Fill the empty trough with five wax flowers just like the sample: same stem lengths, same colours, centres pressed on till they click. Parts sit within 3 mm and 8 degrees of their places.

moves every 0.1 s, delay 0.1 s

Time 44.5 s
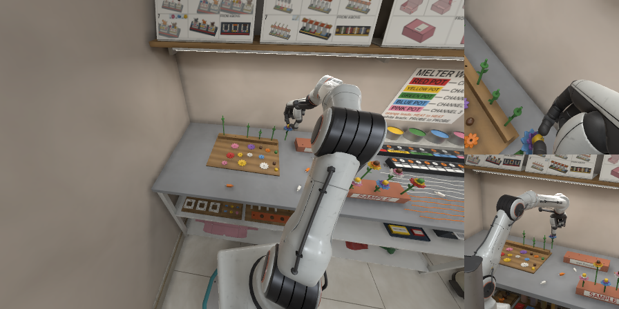C545 R585626433500600500479500598003t524548655i526580658m509565589r485562579l469559572e555548309

R553504497500499500500
R552503497
R552503496
R550502496
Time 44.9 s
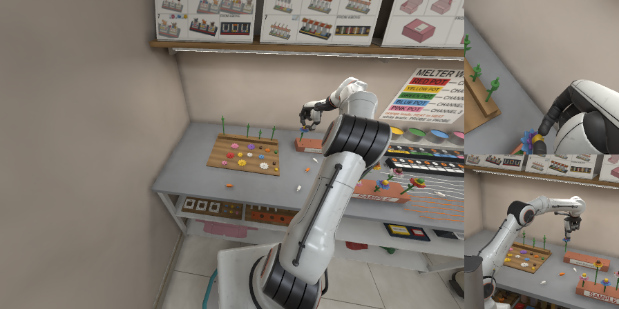C545 R608628432500600499478500598003t524548655i526580658m509565589r485562579l469559572e566556314

R549503495
R543504495
R534503496501500499500
R523502498
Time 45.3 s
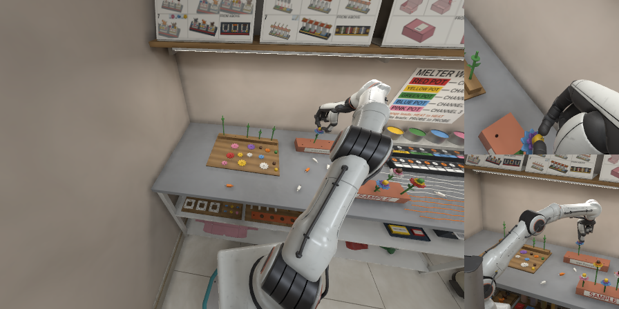C545 R629630430499600499478501598003t524548655i526580658m509565589r485562579l469559572e577567319

R514501498
R508501498t502515493i503486492
R505501498t502511495i502490494m500500499r500500499
R503499499t502509496i502492496
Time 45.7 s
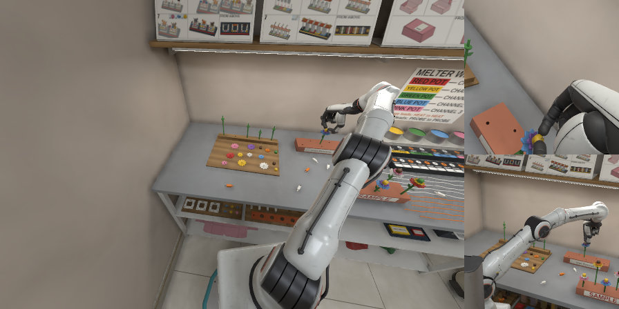C545 R637631429500600500478500598003t524548655i526580658m509565589r485562579l469559572e582572320

hold
Rt501509496
R499499499
hold
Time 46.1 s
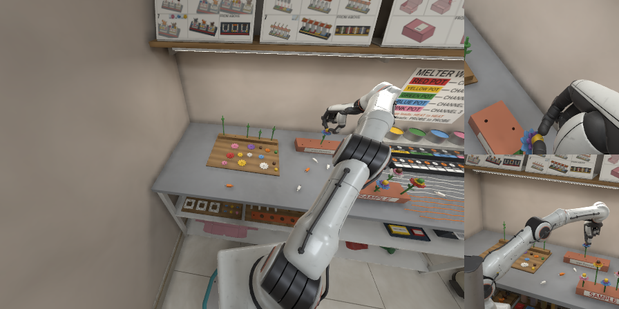C545 R638631429500600500478500598003t525548655i526580658m509565588r485562579l469559572e582573320

hold
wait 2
R498499499
hold
Rt501510496i501491495m500500501
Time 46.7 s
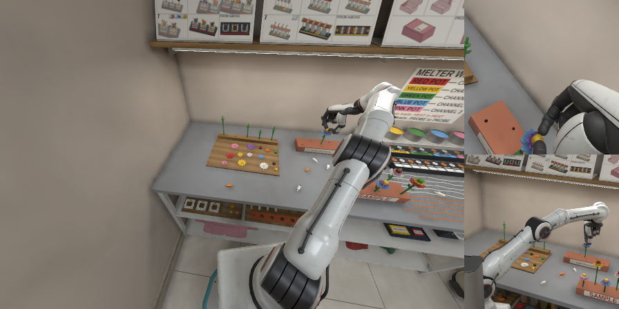C545 R638632430500600500478500598003t525548655i526580658m509565588r485562579l469559572e582573320

Rt501510495
hold
hold
Rt501509496i501492495
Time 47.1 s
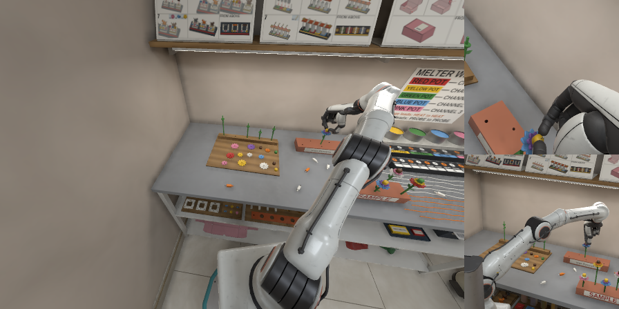C545 R638632430500600500478500598003t524548655i526580658m509564589r485562579l469559572e582573320

hold
hold
hold
hold
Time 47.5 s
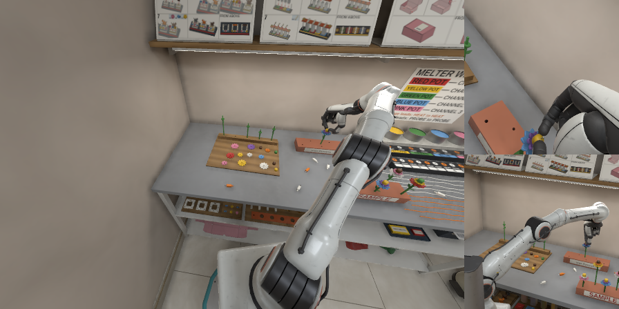C545 R638632430500600500478500598003t524548655i526580658m509565589r485562579l469559572e582573320

R504501495
R508505493
R506506494
R501505498
R499504499
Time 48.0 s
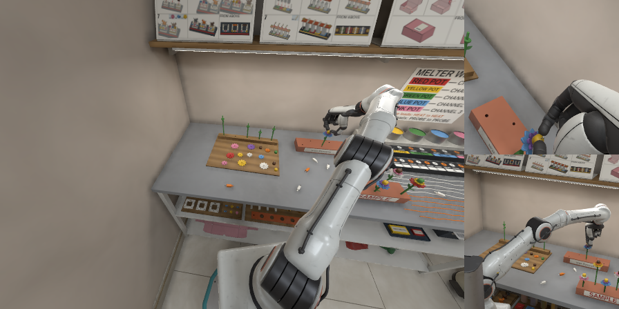C545 R640634428500600500478500598003t524548655i526580658m509565589r485562579l469559572e583573320

R499504499
hold
hold
hold
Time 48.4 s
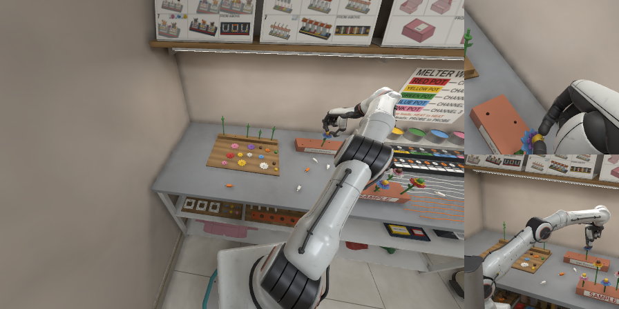C545 R640636428500600500478500598003t524548655i526580658m509565589r485562579l469559572e583573320

R499503497501500500500
R500507496
R501509496502500500500
R500508497502500501500
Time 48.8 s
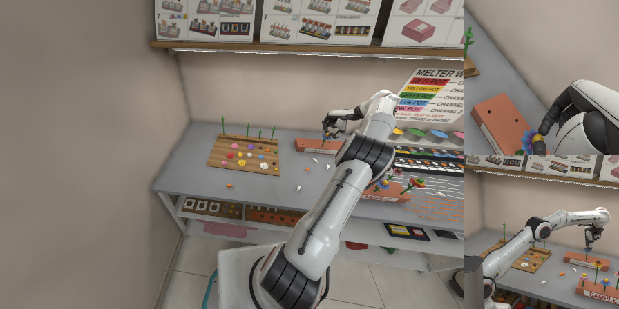C545 R640638427500600501478499598003t524548655i526580658m509565589r485562579l469559572e583572319

R500507498
R499506499501500500500
R499504499
hold
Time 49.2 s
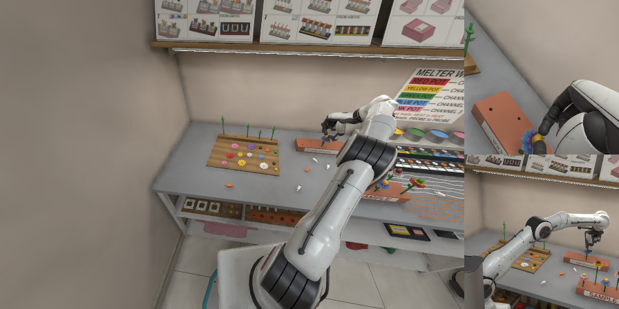C545 R640642427499600503478497597003t524548655i526580658m509565589r485562579l469559572e583572318

R499499499
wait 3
Rt501504498i501496498
R499499499t499500500i500499500l500500501
Rt500499500i500501500l500500501
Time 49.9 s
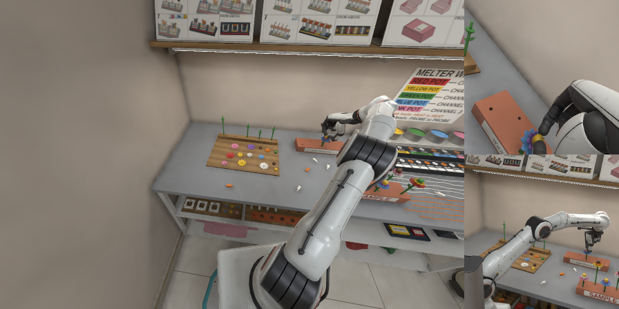C545 R640642427499600503478497597003t525548655i526580658m509565589r485562579l469559572e583571318

Rt500498500i500502500l501500500
Rt500497500i499503500l501500500
Rt500496500i499506500m500499502r500499502l501499501
Rt500492500i499511499m500499508l500500504
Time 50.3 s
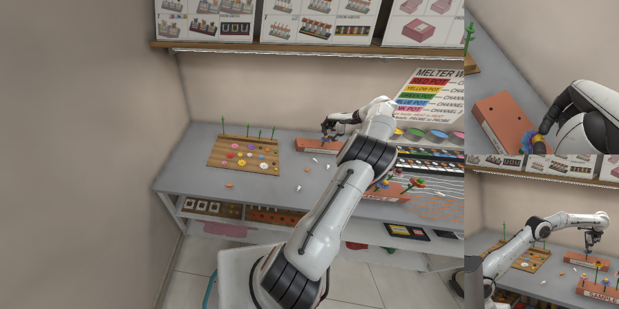C545 R640642427499600503478497597006t524546655i525582658m509565589r485562579l469559572e583571318

Rt499488499i498514499m500499508r500497508l501498505
Rt497486505i498515501m500500509r500498505l501497508
Rt498491502m500499508r500497509l501498507
Rt499497501m500499507r500499507l500500504
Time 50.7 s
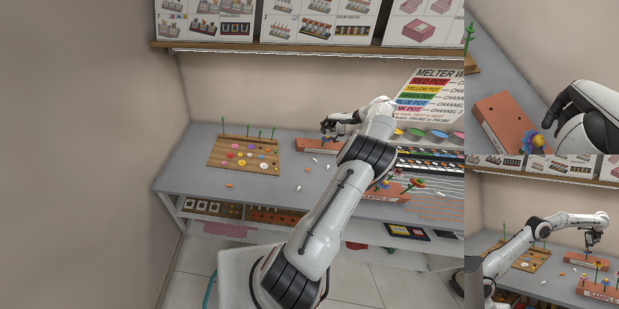C545 R640642427499600503478497597025t523534656i524597657m509563598r486559586l469557578e583571318

Rt501500498r500499506l501500502
Rl501500502
Rm500500501r500500502
Rl501499502
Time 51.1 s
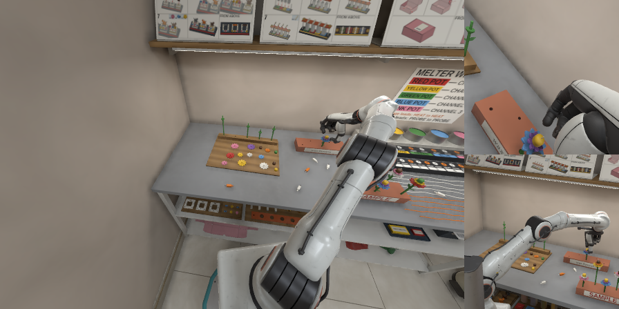C545 R640642427499600503478497597030t523531657i523602658m509562605r486557593l469556583e583571318

hold
R499492499
R499481499
R495475498500501500500
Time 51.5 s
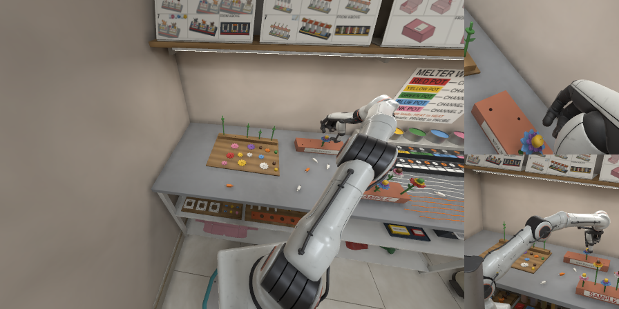C545 R640639427499600503478497597030t523531656i523602658m509562605r486557594l470555585e583571318

R487480495500503500500
R477490491499505500500
R468500488499507500500
R462508486500508500500
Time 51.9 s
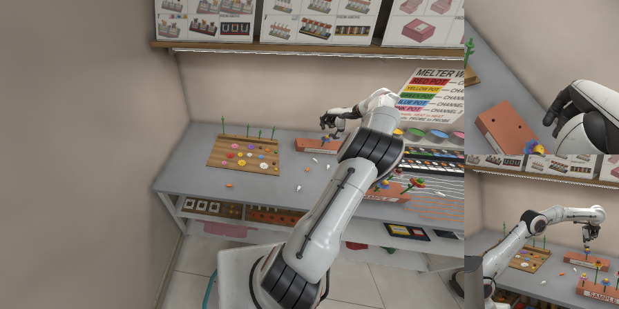C545 R631634424499600503485497599030t523531656i523602658m509562605r486557594l470555585e575560312

R456512484499509500500
R452512482499510499500
R450511481499511499500
R450509481499511500500
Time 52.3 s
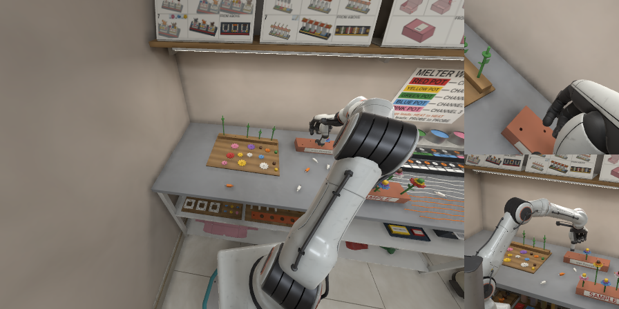C545 R614640418500600502499498600030t523531656i523602658m509562605r486557594l470555585e564549305

R450510481498510500500
R450511482498510500500
R450513482498511501500
R452512483498510501500
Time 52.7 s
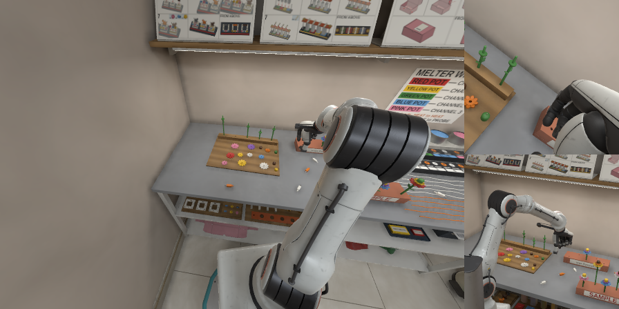C545 R593645411500600501516499599030t523531656i523602658m509562605r486557594l470555585e551539294

R461510486498508500500
R471507489499506500500
R476506491499505501500
R476506491499505501500
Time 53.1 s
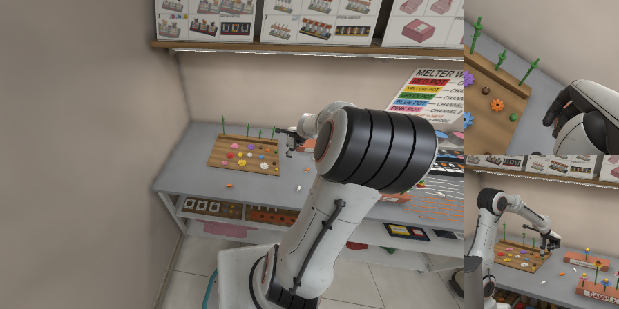C545 R577649406500600500528500596030t523531656i523602658m509562605r486557594l470555585e543536288

R475507491499505500500
R475507491499505500500
R476506491499505500500
R476507491499506501500
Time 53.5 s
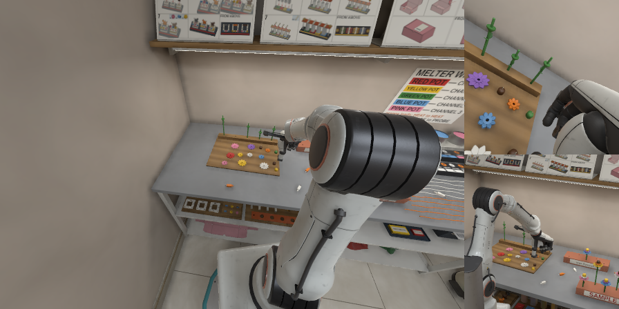C545 R567652402500600499535501594030t523531656i523602658m509562605r486557594l470555585e540535284

R476508490500506500500
R477508490500505500500
R477509490500505500500
R477510491500505500500
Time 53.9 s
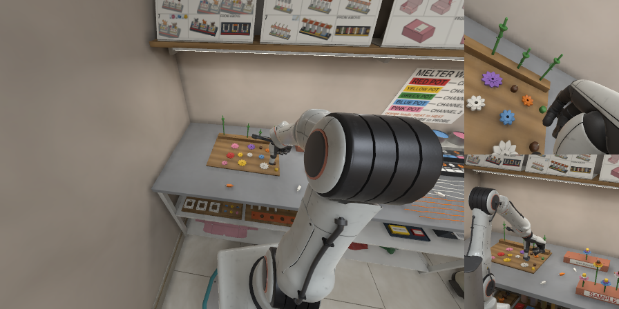C545 R556656398500600499544501590030t523531656i523602658m509562605r486557594l470555585e536534281

R477510491501504500500
R480510492501504500500
R489507495
hold
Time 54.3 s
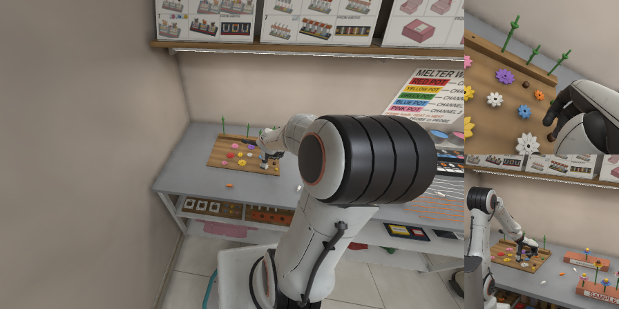C545 R548660395501600501549499587030t523531656i523602658m509562605r486557594l470555585e535534281

R500500499
hold
hold
hold
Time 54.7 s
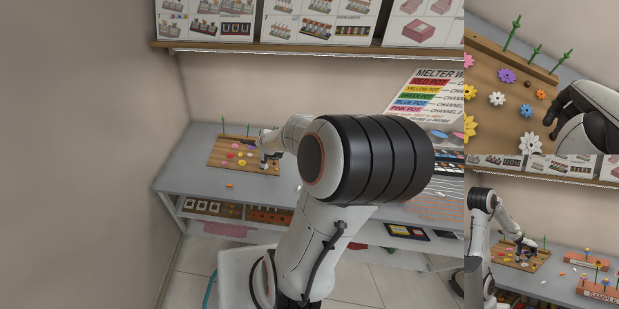C545 R548660395501600500549499587030t523531656i523602658m509562605r486557594l470555585e535534281

R501500500
hold
R501500499
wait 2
R501501500
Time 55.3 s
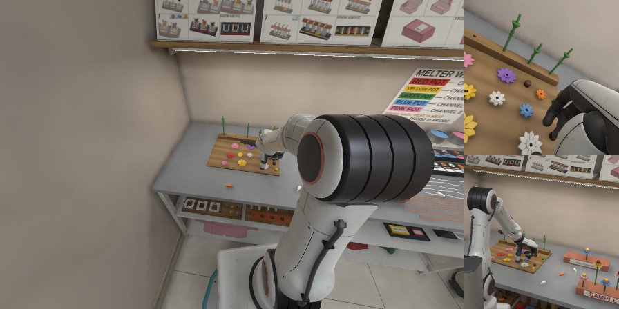C545 R548661395500600500549500587030t523531656i523602658m509562605r486557594l470555585e535534282

R501506499500501500500
R501512499
R500516499500501500500
R500516499
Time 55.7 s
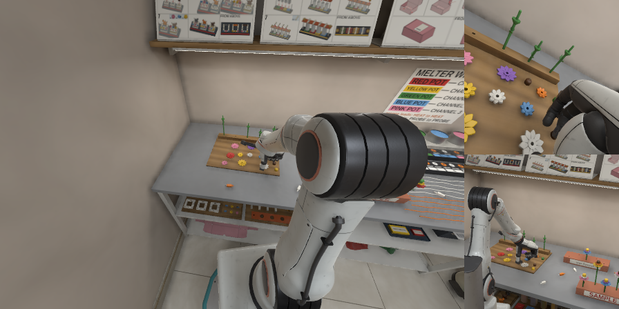C545 R548663395500600500549500587030t523531656i523602658m509562605r486557594l470555585e535534284

R500513499
R500510499
hold
R501501499
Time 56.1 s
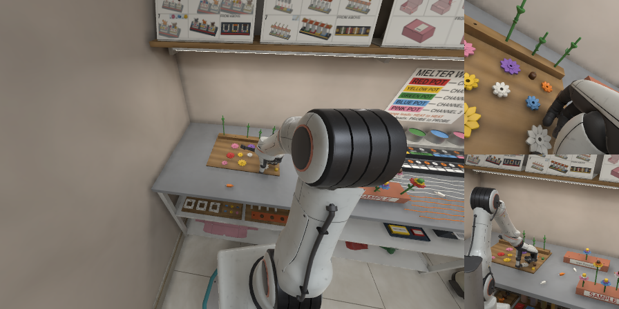C545 R548670395501600500550499587030t523531656i523602658m509562605r486557594l470555585e535536288

Ri500501500
hold
hold
Rt500503498i500498499
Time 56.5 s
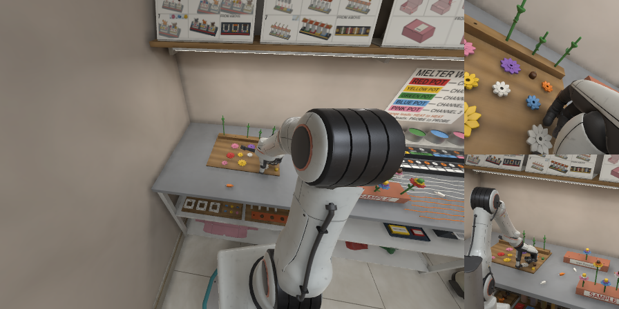C545 R548670395501600501550499587030t523530656i523602658m509562605r486557594l470555585e535536288

R500500499t501505498i501495499
hold
Ri501496500
Ri500499500
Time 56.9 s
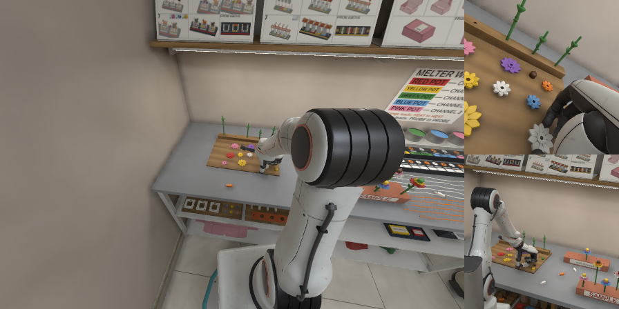C545 R548670395501600500550499587024t524534655i524598657m509562605r486557594l470555585e535536288

Rt500504499i500497499m500500499r500500498l500500499
Rt500506499i500495498m500499495r500500496l501500496
Rr500500496
Rt500506499i501495498m500500495r500500496l501501496
Rm500500495r500500496l501501496
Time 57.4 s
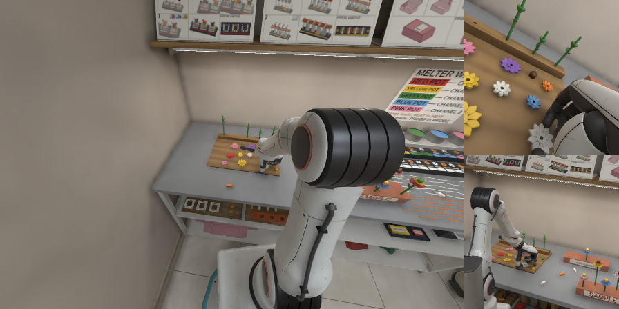C545 R548670395501600500550499587022t524536655i524597656m509561601r486557590l470555581e535536288

Rr500500496
Rm500500496r500501496l501501497
Rm500500496r500501496l500501497
R500498500
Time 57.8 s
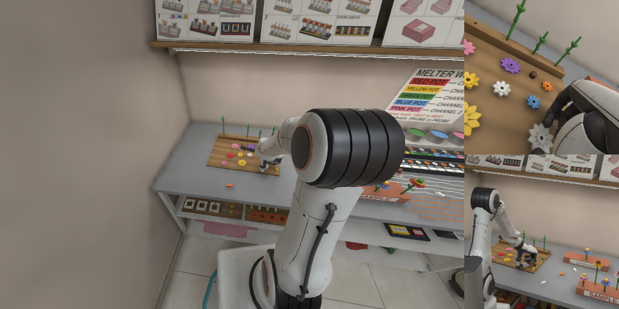C545 R548670395501600500550499587022t523536655i524597656m509562596r486557586l470557577e535536288

R500488501m500500496r500501496l500501497
R499476505500501500500
R495471515500503500500m500501497r499501497l500501498
R491472525499504500500
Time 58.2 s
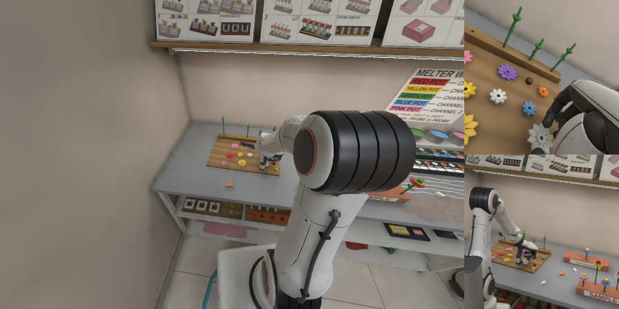C545 R548663397501600501551499586022t523536655i524597656m509562591r486558582l470558574e534535285

R487474534499505500500m500502498r499502498l500501499
R485474540500506500500
R485472542500506500500
R485470542500506500500
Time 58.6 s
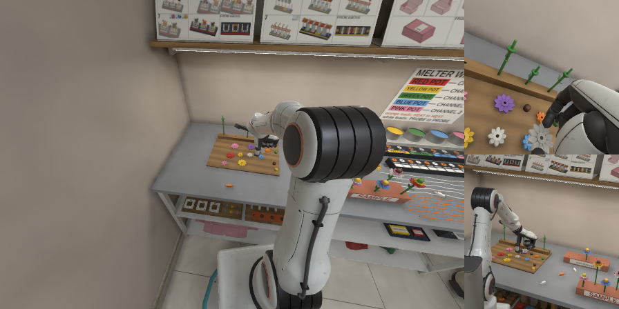C545 R542652412500600500558500581023t523536655i524597656m509564589r485560580l469559572e533537291

R485470542501506500500
R485472542501506500500
R485472542501506500500
R485471542501506500500
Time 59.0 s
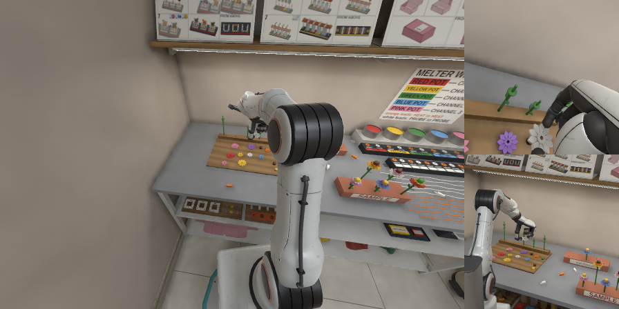C545 R535638433500600499567501574023t523536655i524597656m509564589r485560580l469559572e529544307

R486472540501506500500
R486473538501506500500
R490480529501504500500
R493486520501503500500
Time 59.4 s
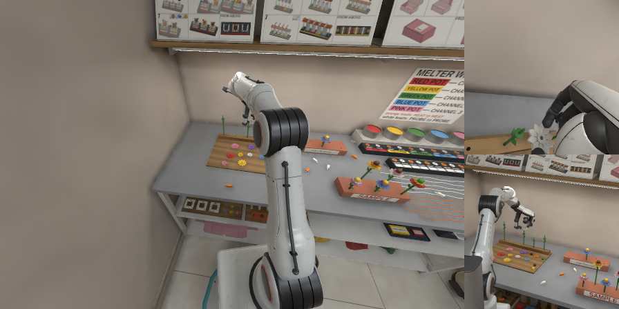C545 R530628448500600499573501569023t523536655i524597656m509564589r485560580l469559572e525552318

R496491512
R498495507
hold
R501498501501500500500
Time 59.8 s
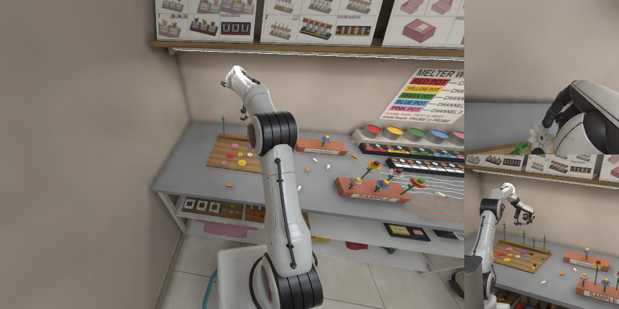C545 R528625453500600500574501567023t523536655i524597656m509564589r485560580l469559572e524558325

hold
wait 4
Rt501506498i500496499r500501499
hold
hold
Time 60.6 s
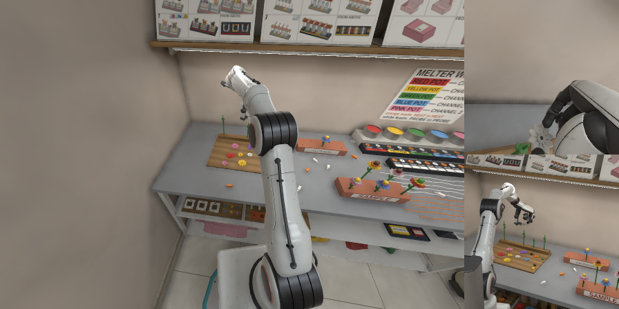C545 R528625453500600500574500567023t523536655i524597656m509564589r485560580l469559572e524558325

R501509499
R502519499
R502522499
R501518499
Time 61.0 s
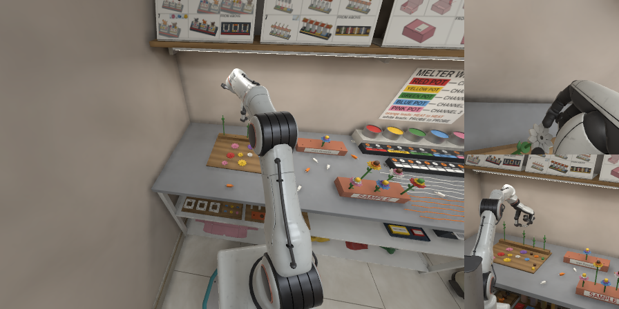C545 R528629453500600500574500567023t524537655i524597656m509564589r486561579l469559572e524558325

R500514499
R500510499
hold
hold
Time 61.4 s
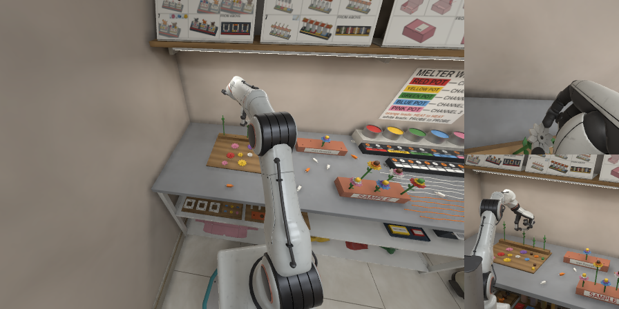C545 R528635453500600500574500567022t524537654i524597656m509564589r486561579l469559572e524559326

hold
R501495499
R501488499
R501480499
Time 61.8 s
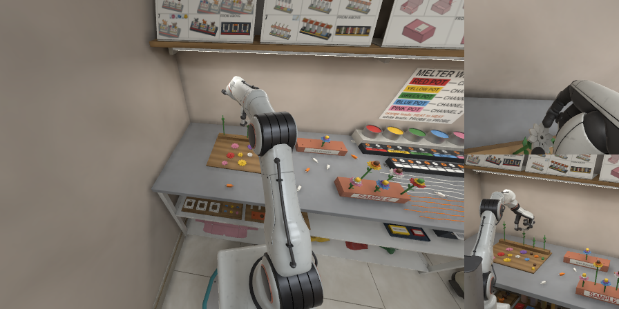C545 R528635453500600500574500567022t524537654i524597656m509564589r486561579l469559572e524559325

R500477499
R500479499
R500485499
R501491499
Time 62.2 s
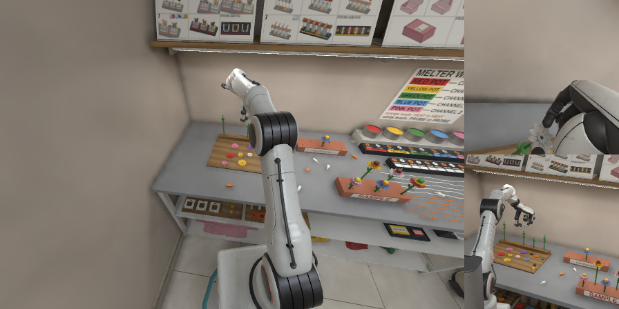C545 R528627453500600500574500567022t524537654i524597656m509564589r486561579l469559572e524558325

hold
hold
hold
R500510498
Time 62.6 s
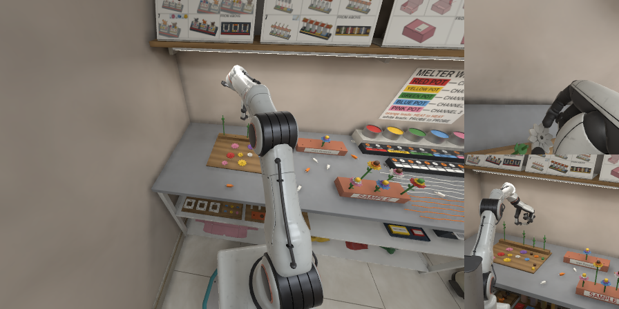C545 R528625453500600500574500567022t524537654i524597656m509564589r486561579l469559572e524558325

R500520498
R500523499
R500519499
R500515498
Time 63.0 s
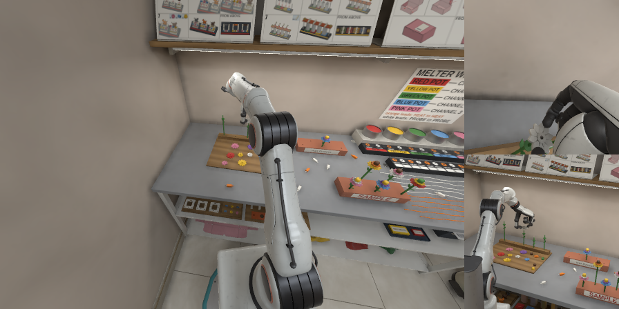C545 R528632453500600500574500567022t524537654i524597656m509564589r486561579l469559572e524558325

R500510499
R501504499
R501500499
hold
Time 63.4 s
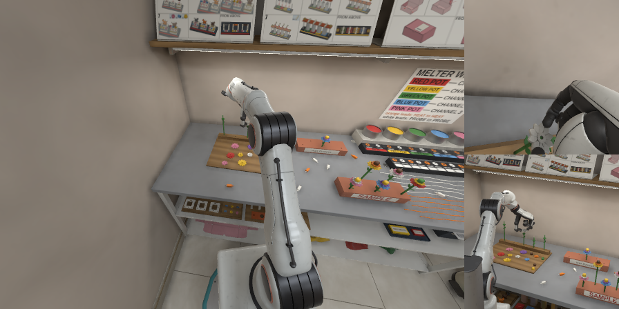C545 R528637453500600500574500567022t524537654i524597656m509564589r486561579l469559572e524559325

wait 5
R501498499
hold
hold
hold
R500504499
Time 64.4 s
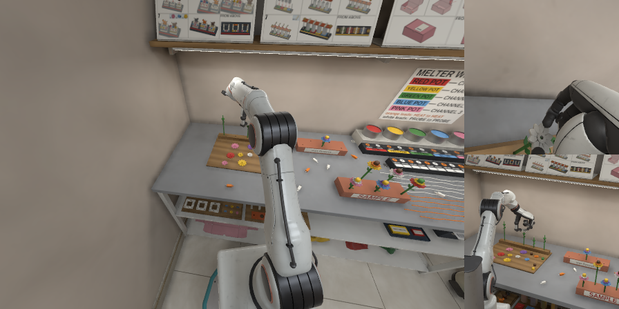C545 R528636453500600500574500567022t524537654i524597656m509564589r486561579l469559572e524559325

R500509499
R500510499
R501508499
R501504499
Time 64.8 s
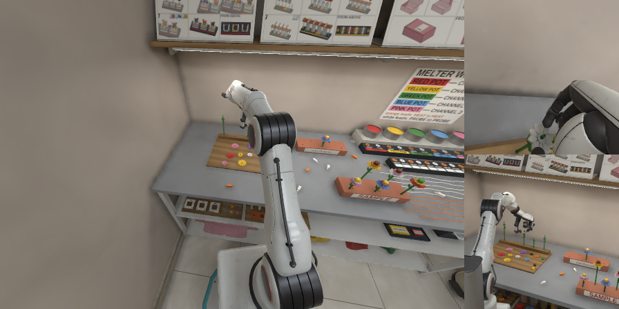C545 R528640453500600500574500567022t524537654i524597656m509564589r486561579l469559572e524559326

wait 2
Rt500504499i501496499
Rt500501500i500499500
Rt500499500i500501500
Rt500498500i500501500
Rt500498500i500502500
Rt500497500i500503500
Rt497495503i498505504m500499503r500499502l500499502
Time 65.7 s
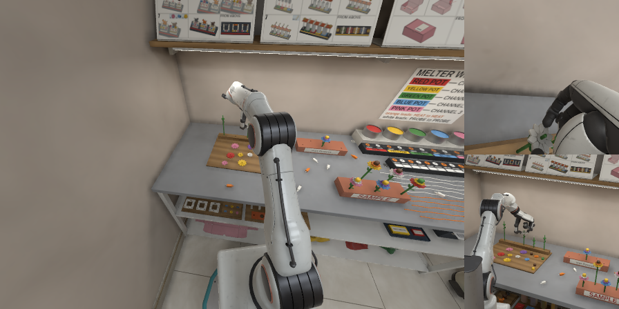C545 R528641453500600500574500567025t524535655i524599657m509564589r486561579l469559572e524559326

Rt499495503i499504503m500499508r500496504
Rt499497503m500497511r500497509l501497507
Rm500498510r500499506l501499504
Rm500500508r500500504l501498508
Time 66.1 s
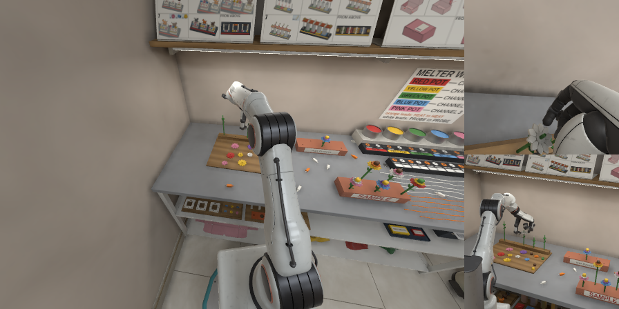C545 R528641453500600500574500567032t522530658i523604660m509561598r486557586l469557577e524559326

Rm500501505r500500503l501499506
hold
Rm500500502r500500503
R500497499r500500503l500500501
